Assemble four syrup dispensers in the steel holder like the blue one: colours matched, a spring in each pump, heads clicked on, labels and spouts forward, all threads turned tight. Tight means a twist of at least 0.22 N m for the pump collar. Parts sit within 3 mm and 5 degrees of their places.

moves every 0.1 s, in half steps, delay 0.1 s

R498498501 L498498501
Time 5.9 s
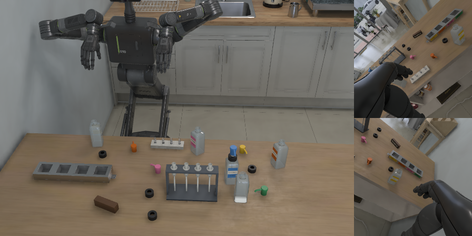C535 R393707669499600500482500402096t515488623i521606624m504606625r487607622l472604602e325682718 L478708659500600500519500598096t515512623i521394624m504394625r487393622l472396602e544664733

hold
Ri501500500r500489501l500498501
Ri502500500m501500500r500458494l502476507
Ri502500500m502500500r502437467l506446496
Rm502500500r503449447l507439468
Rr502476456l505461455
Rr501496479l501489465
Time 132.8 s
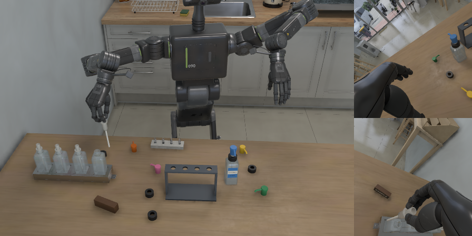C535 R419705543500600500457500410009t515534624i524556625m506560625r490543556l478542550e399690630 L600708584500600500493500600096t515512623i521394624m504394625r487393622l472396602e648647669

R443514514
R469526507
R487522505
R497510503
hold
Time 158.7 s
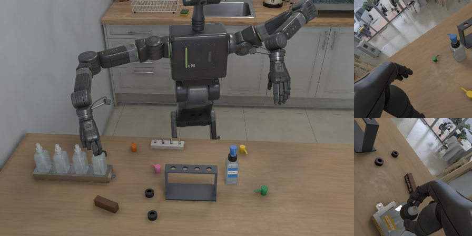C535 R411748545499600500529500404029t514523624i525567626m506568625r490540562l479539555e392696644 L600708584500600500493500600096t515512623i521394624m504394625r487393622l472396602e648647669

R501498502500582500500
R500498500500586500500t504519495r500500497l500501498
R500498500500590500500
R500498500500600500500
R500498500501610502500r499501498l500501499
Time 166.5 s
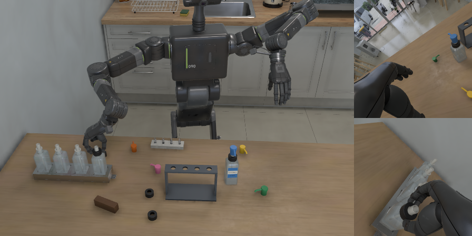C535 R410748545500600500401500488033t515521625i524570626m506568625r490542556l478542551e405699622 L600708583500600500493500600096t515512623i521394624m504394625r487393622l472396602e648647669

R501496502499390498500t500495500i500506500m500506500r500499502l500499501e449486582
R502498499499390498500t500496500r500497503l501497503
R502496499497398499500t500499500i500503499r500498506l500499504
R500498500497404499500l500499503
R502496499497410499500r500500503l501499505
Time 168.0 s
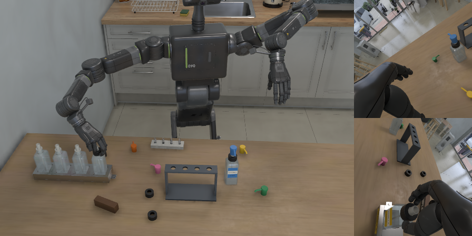C535 R411748545500600500586499449041t515518625i524574625m507575625r490540566l479539560e399699630 L600708583500600500493500600096t515512623i521394624m504394625r487393622l472396602e648647669

hold
Rt500502500i500499500m500498500
Rt500506500i500496500m500495500
R501498502501502502500i500496500m500495500
Rt500505500i500496500m500495500
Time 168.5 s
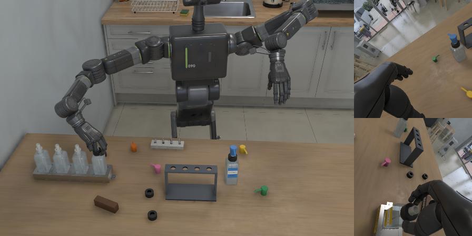C535 R411748545500600500588500452035t515522625i524572625m507572625r490540566l479539560e400699629 L600708584500600500493500600096t515512623i521394624m504394625r487393622l472396602e648647669

R503498501500502500500t499500500i500496500m500495500
R503498501500502500500t500501500i500501500m500499500
R501498502500504500500t500508498i500498500m499498499r500500499
R501498502500534500500t501516496i499495499m499496498r500500497l500500498
R501498502501572502500t501520495i499492498m499492497l501500497
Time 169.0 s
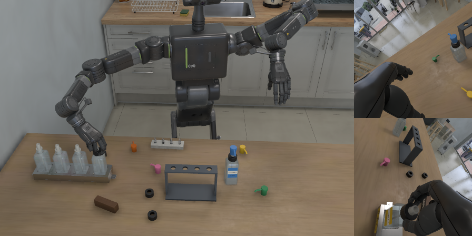C535 R411748545500600500586500450032t515523625i524571625m507569626r490540566l479539559e400699630 L600708584500600500493500600096t515512623i521394624m504394625r487393622l472396602e648647669

R499498503501590502500t502517496i499492498r500500497
R501498502498586501500i499491498m500491497r500500497l501501497
R503498501497580499500t503517496r500500497
R503498501499580498500r500500497l500500498
R500498500500578500500r500500497l500500498
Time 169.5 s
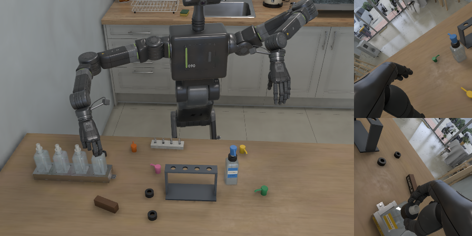C535 R410749545499600500533500406029t514525624i524570625m506569625r490540561l479540555e392696644 L600708584500600500493500600096t515512623i521394624m504394625r487393622l472396602e648647669

R500498500500582500500
R500498500500586500500r500501498l500501498
R500498500500594500500
R500498500501600502500
R500498500501606502500r499501499l500501499
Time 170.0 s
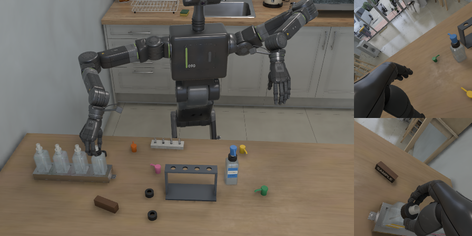C535 R410749545500600500458500409029t515525624i524570625m506569625r490540558l479540552e393696642 L600708584500600500493500600096t515512623i521394624m504394625r487393622l472396602e648647669

R500498500501610502500
R500498500500612500500e554506414
R503498501502612499500r500501499l500501499
R501498502503610501500
R503500503503578501500e552504443
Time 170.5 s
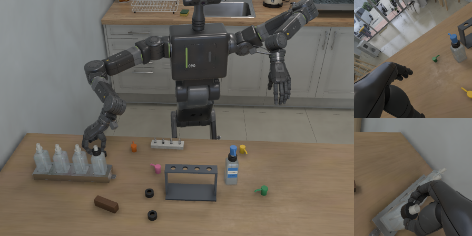C535 R410748545501600499400500494029t515525624i524570625m506569625r490542556l478542551e408700619 L600708584500600500493500600096t515512623i521394624m504394625r487393622l472396602e648646669

R503500503503536501500
R499498504
hold
hold
hold
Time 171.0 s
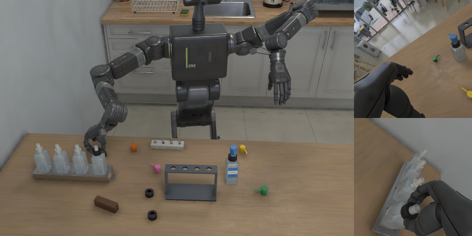C535 R411749545500600500402500520029t515525624i524570625m506569625r490542556l478542551e411700616 L600708584500600500493500600096t515512623i521394624m504394625r487393622l472396602e648647669

R501498502500498500500t502511498i499494499m500494499r500501500
R501498502500492500500t500503500i500499500m500499500r500501500
R498498501500456500500t500499500i500501500m500501500r500499500
R498498501499418498500t500499500i500502500m500502500r500499500
R499498503499400498500t500499500i500502500m500502500
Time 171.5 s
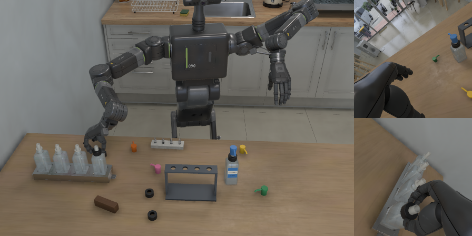C535 R411749545500600501400500498032t515523625i524571625m506570626r490542556l478542551e406699622 L600708583500600500493500600096t515512623i521394624m504394625r487393622l472396602e648647669

R499498503499396498500t499498500i500503500m500503500
R501498502499394498500t499496500i500503500m500504500e448486580
R501498502497396499500i500502500
R502498499497398499500
R502496499499400498500r500499502l500499503
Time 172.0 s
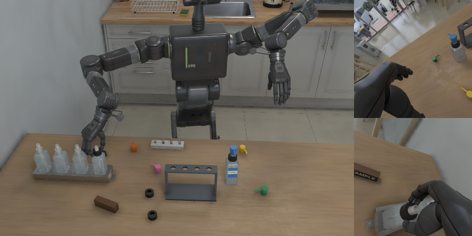C535 R410749545500600501436501423040t515519625i524574625m506574626r490542556l478542551e395697638 L600708584500600500493500600096t515512623i521394624m504394625r487393622l472396602e648647669

R502496499499406498500r500499506
R501496497497416499500r500500505l501498506
R501496497497418499500r500500503l500499503
R502496499499420498500r500500502l500500503
R502496499499422498500r500500502l500500502e509500473
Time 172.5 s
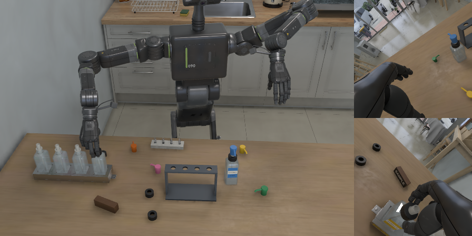C535 R410749545500600501514501401041t514519625i524575625m506575626r490541561l478540556e392696645 L600708584500600500493500600096t515512623i521394624m504394625r487393622l472396602e648647669

R502498499500416500500r500500502
R504496499498410501500r500500502
R504498501499422498500r500500502l501500501
R504498501499458498500r500500502
hold
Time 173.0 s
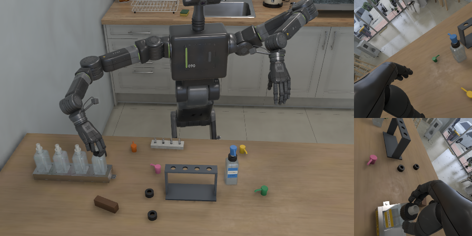C535 R411749545500600500577500436041t514519625i524575625m506575626r490541564l478540558e397698634 L600708584500600500493500600096t515512623i521394624m504394625r487393622l472396602e648647669

Rl500499501
hold
hold
R501498502t501503500i500497500m500497500
Rt501506500i500495500m500494500
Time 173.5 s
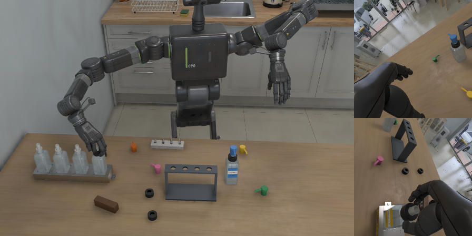C535 R411749545500600500580500440041t514519625i524574626m506575626r490541566l478539560e398699633 L600708584500600500493500600096t515512623i521394624m504394625r487393622l472396602e648647669

Ri500495500
R501498502500502500500t500506500i500495500m500494500
Rt500500499i500499500m500494500
R501498502500502500500t501515496i499493498m500493497r500500499l500500499
Rt503530490i498486496m500487494r500500497l501500497
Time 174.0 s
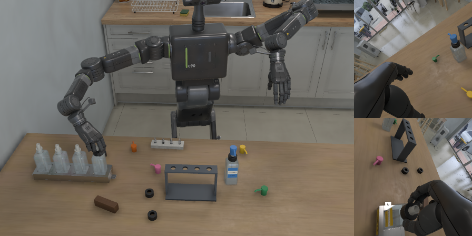C535 R411749545500600500579500439032t515522625i524569626m506568626r490541566l478539560e398699633 L600708584500600500493500600096t515512623i521394624m504394625r487393622l472396602e648647669

R503496501500508500500t504542483i498481494m499483492
R500496500501536502500t504540483i498481494m499483492r500500497l501501497
R501498502501566502500i498480493m499482492r500500497l501501497
R501498502498580501500m500481492
R501496504498578501500r500500497l500500498
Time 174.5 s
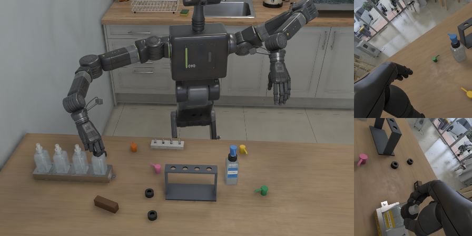C535 R410749545500600501549501413028t514525624i525568625m506568625r490540561l479540555e393697642 L600708584500600500493500600096t515512623i521394624m504394625r487393622l472396602e648647669

R501496502500568500500
R502496499500556500500r500501497l500500498
R500498500500550500500
R500498500500548500500
R501498502500548500500t507539483r499501498l500501499
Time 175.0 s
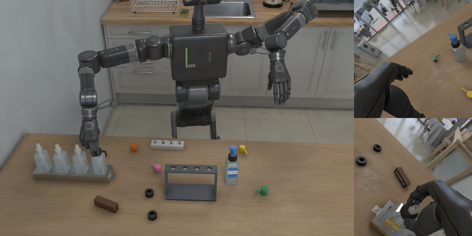C535 R410749545500600500499500400028t514525624i525568625m507568625r491541557l479540552e392696646 L600708584500600500493500600096t515512623i521394624m504394625r487393622l472396602e648647669

R503498501500548500500
R503498501500548500500
R502498499500548500500r500501499l500501499e506496483
R500498500500548500500
R500496500500548500500
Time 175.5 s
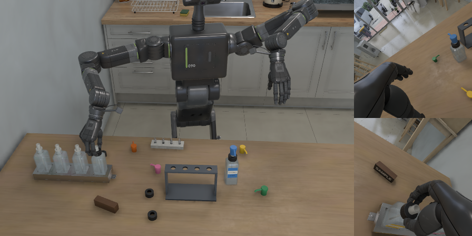C535 R410749545500600500461500408028t515525624i525568625m507568625r490542556l478541551e392696643 L600708584500600500493500600096t515512623i521394624m504394625r487393622l472396602e648646669

R503498501500548500500
R503498501500548500500
R501498502501548502500
R501498502503546501500
R503496501502548499500
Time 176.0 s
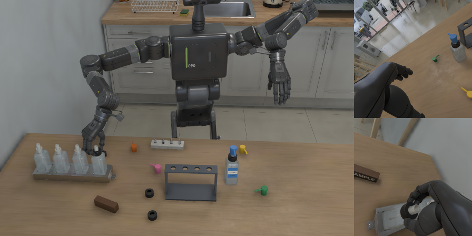C535 R410749545500600500425500433028t514525624i525568625m508568625r490543556l478542551e396697636 L600708584500600500493500600096t515512623i521394624m504394625r487393622l472396602e648646669

R500496500500548500500t509539483m498480491
R501498502500548500500e523500464
R501498502500546500500t513539483i495481494
R499496503501536502500
R501498502501526502500
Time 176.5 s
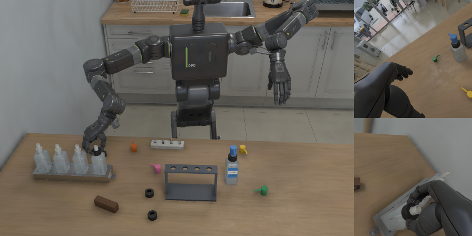C535 R411749545500600500404500471027t510525624i524566625m508570626r490543556l478542551e402698626 L600708583500600500493500600096t515512623i521394624m504394625r487393622l472396602e648646669

R499498504500520500500t516540483i497482494m497478490
R499498504500492500500
Rt518540482m498477490
hold
Rt515540482m500480491
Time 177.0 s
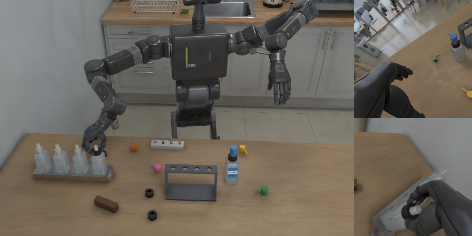C535 R410749545500600500404500471027t513525624i525567625m506568625r490543556l478542551e402698626 L600708584500600500493500600096t515512623i521394624m504394625r487393622l472396602e648646669

R500498500
R502498499500508500500
R502498499500516500500
R501498502500516500500
R501498502500510500500
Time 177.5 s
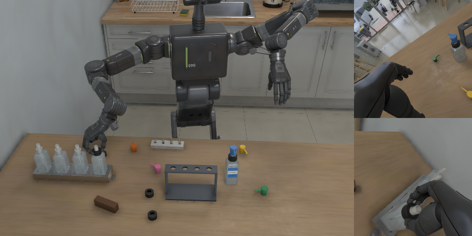C535 R411749545500600500403500476027t513526624i525566625m505568625r490543556l478542551e403699625 L600708584500600500493500600096t515512623i521394624m504394625r487393622l472396602e648646669

Rt516540482i496481493
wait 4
R501496504
hold
hold
Rt512531488i496485495m501485494
Rt505511498i498495499m500495499
Rt500499500i500501500m499500500
Rt500499500i500501500m499501500
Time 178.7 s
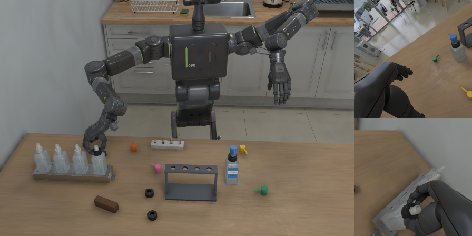C535 R411749545500600500402500478028t514525624i525567625m505569625r490543556l478542551e404699624 L600708583500600500493500600096t515512623i521394624m504394625r487393622l472396602e648646669

Rt501499500i500502500m500501500
Rt501499500i500502500m500502500
Rt501494500i500506500m500505500r500499502l500499501
Rt501489500i499511500m501511500r500497503
Rt501489500i499512500m501512500r500498506l501498505
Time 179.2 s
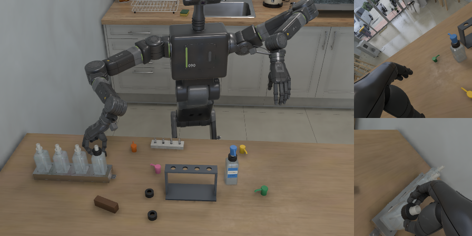C535 R411749545500600500402500479038t514520624i526572625m504574626r490542557l478541551e404699624 L600708584500600500493500600096t515512623i521394624m504394625r487393622l472396602e648646669

Rt501493500i499508500m501507500r500499504l501499504
Ri499503500r500500503l501498504
Ri499501500r500501504l501498503
Rm501499500r500500504
R501496502l500500502
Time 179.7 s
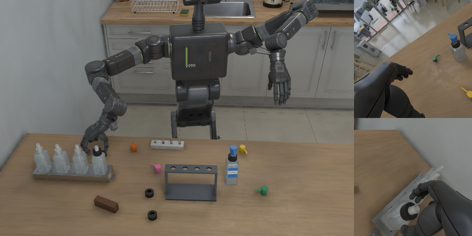C535 R411749545500600500402500479057t515511624i524582625m506583626r490540562l479538557e404699624 L600708584500600500493500600096t515512623i521394624m504394625r487393622l472396602e648646669

R501492502t500501500r500500502
R501474502
R499456498l500501501
R496448484
R494452466
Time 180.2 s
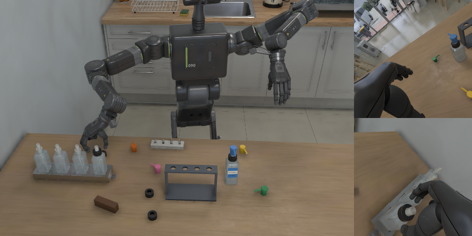C535 R411744545500600500402500479056t515511624i524582625m506582626r490540566l479539559e404697624 L600708584500600500493500600096t515512623i521394624m504394625r487393622l472396602e648646669

R494472453
R493494451
R493516464
R496524478e514502486
R497518492
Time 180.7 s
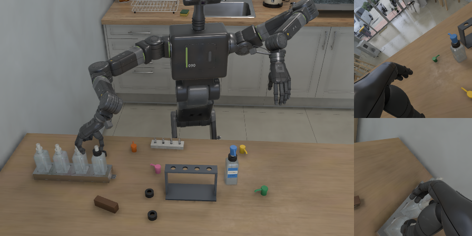C535 R409739534500600500402500479056t515511624i524582625m506582626r490540566l479539559e411696616 L600708583500600500493500600096t515512623i521394624m504394625r487393622l472396602e648646669

hold
hold
hold
B500500501
B499498508
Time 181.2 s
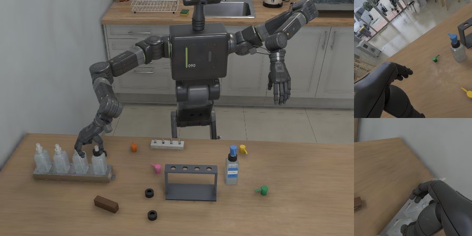C535 R408742533500600500402500479056t515511624i524582625m506582626r490540566l479539559e411696615 L600708584500600500493500600096t515512623i521394624m504394625r487393622l472396602e648646669

R501498502 B498494520
B496490535
B494486548
B493483559
B493481566
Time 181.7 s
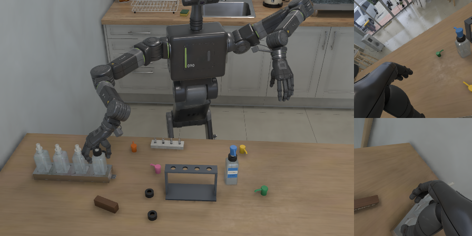C535 R420742523500600500405500470056t515511624i524582625m506582626r490540566l479539559e414696606 L606708593500600500483500599096t515512623i521394624m504394625r487393622l472396602e644646683

B493480571
B492479573
B492480570
B493481565
B494483559
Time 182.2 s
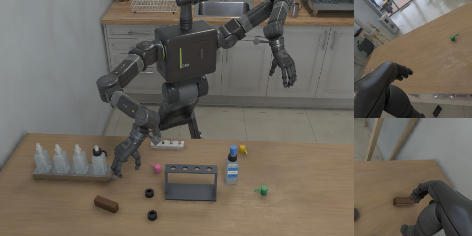C535 R453742504500600500416500446056t515511624i524582625m506582626r490540566l479539559e426696582 L614708620500600500458500591096t515512623i521394624m504394625r487393622l472396602e628646717

B495487547
B496491535
B498494521
hold
hold
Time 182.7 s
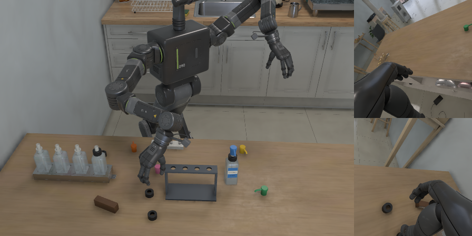C535 R475742497500600500426500433056t515511624i524582625m507582626r490540566l479539559e437696569 L615708637500600500444500583096t515512623i521394624m504394625r487393622l472396602e614646735

hold
hold
hold
hold
R498478501500494500500
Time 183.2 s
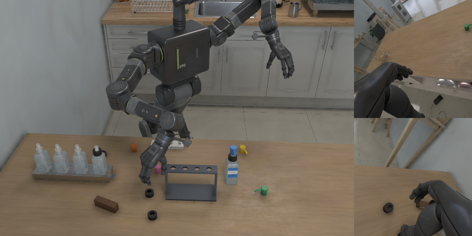C535 R476742497500600500426500433056t515511624i524582625m506582626r490540566l479539559e437696569 L616708637500600500444500583096t515512623i521394624m504394625r487393622l472396602e614646735

R497460497500486500500
R495460491500474500500
R491474488500462500500
R491496486500456500500
R491520486499454498500
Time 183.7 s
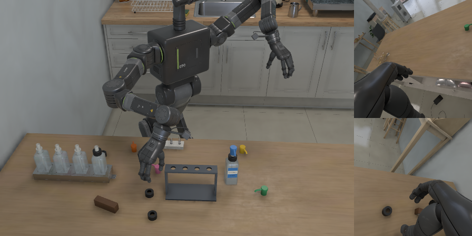C535 R475735495500600500439500421056t515511624i524582625m507582626r490540566l479539559e433694570 L616708637500600500444500583096t515512623i521394624m504394625r487393622l472396602e614646735

R490554484499454498500
R490580484499454498500
R490600484500452500500e473526514
R489610483500448500500
R489608483499448498500
